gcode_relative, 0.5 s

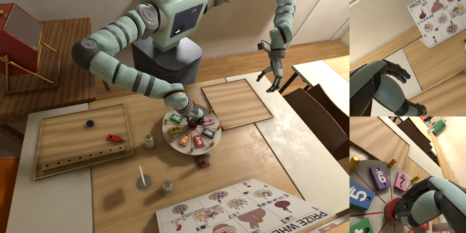R 490 -288 98, -1 -1 -100, 72 70 -1, 24, tips 12 22 104, 18 58 105, 3 58 105. L 595 43 192, -9 -28 -96, -94 33 -1, 57, tips 13 -4 104, 18 -74 105, 4 -74 105. Base. Camera 684 -635 706, -37 42 -83, 68 73 7

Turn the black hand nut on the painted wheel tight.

T1 G91 G1 X1.7 Y1.5 Z0.0 A-0.1 B-0.2 C-50.9 S8.8
T2 G91 G1 X0.0 Y0.0 Z0.0 A0.0 B0.0 C0.0 S57.9
